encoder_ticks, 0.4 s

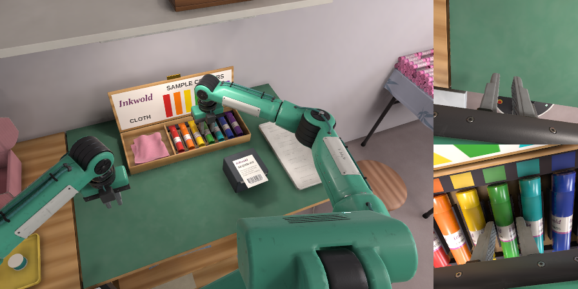R joints 80 25 -82 65 80 -90 44, 739 -184 35, -1 0 -100, -8 -100 0, 30. L joints 88 49 -77 117 94 -101 63, 503 212 162, -1 0 -100, -8 -100 0, 18. Torso joints 527. Camera 42 160 913, 54 -31 -78, -44 -90 4
2963,2333,1121,2785,2964,1020,2547,30,3052,2610,1168,3382,3121,903,2768,18,527

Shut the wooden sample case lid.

3041,2329,1137,2817,2971,980,2581,30,3056,2610,1170,3381,3125,900,2768,18,523
